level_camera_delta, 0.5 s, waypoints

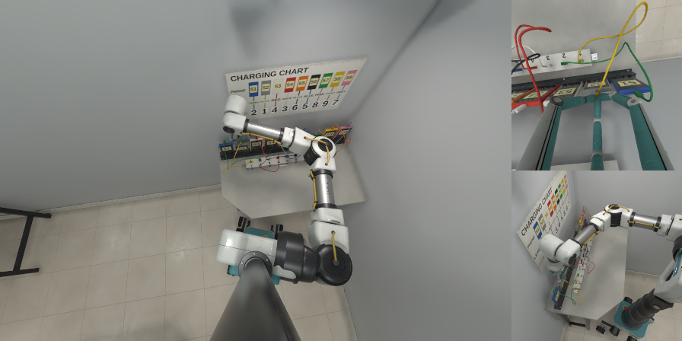R -81 898 522, 0 100 8, -87 -4 48, 0, tips 0 -4 199, 6 3 200, -2 3 199. Base. Camera 1078, 0 93 36, 100 0 0

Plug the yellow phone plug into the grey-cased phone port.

R501507500499500500544t500526488i466481481m530481482 B500500500
